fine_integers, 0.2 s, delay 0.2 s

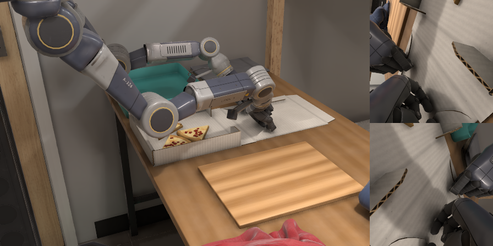R 658 -73 4, 50 -11 -86, 0 99 -13, 5, tips 16 32 104, 19 60 105, 7 44 67, -10 41 59, -21 41 54. L 658 80 3, 51 12 -85, -1 99 13, 3, tips 16 -33 104, 19 -58 105, 6 -44 65, -10 -42 58, -21 -41 53. Base. Camera 48 -1061 621, 29 84 -46, 94 -35 -5
65804,-7328,392,-523,26096,-1693,513,1600,3170,10385,1865,5959,10502,662,4408,6682,-989,4130,5940,-2126,4055,5384,65824,7987,303,331,26062,1734,311,1590,-3318,10396,1866,-5847,10506,649,-4411,6536,-964,-4201,5817,-2146,-4074,5296,0,0,0

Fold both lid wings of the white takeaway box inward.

65730,-7263,3,-527,26112,-1684,1148,1883,2694,10795,1742,6432,10819,662,4353,7387,-990,4037,6642,-2133,3955,6011,65696,7881,-192,354,26137,1713,1214,1854,-2698,10741,1765,-6453,10805,651,-4440,7333,-964,-4098,6415,-2095,-3932,5792,-11,1,-1
